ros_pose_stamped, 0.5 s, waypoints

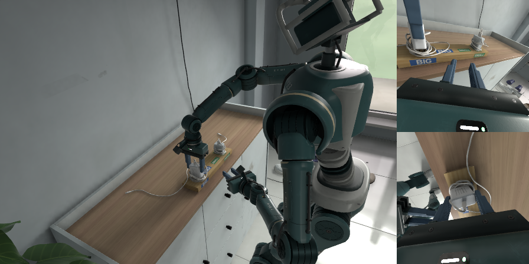R 462 125 86, 1 -1 -100, 100 1 1, 55. L 341 55 50, 84 -52 -17, -52 -85 1, 30. Base. Camera -104 895 809, 49 -71 -50, -84 -53 -8
right_pose: {position: {x: 0.4616, y: 0.1254, z: 0.0863}, orientation: {x: 0.705, y: 0.709, z: 0.002, w: 0.006}}
right_gripper: {position: 0.0546}
left_pose: {position: {x: 0.3413, y: 0.0548, z: 0.0504}, orientation: {x: 0.735, y: -0.205, z: 0.621, w: 0.180}}
left_gripper: {position: 0.0304}
base: {forward: 0.0000, left: 0.0000, turn_left: 0.000}

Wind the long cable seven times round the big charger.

right_pose: {position: {x: 0.4617, y: 0.1255, z: 0.0862}, orientation: {x: 0.705, y: 0.709, z: 0.002, w: 0.007}}
right_gripper: {position: 0.0438}
left_pose: {position: {x: 0.3416, y: 0.0547, z: 0.0505}, orientation: {x: 0.735, y: -0.205, z: 0.621, w: 0.180}}
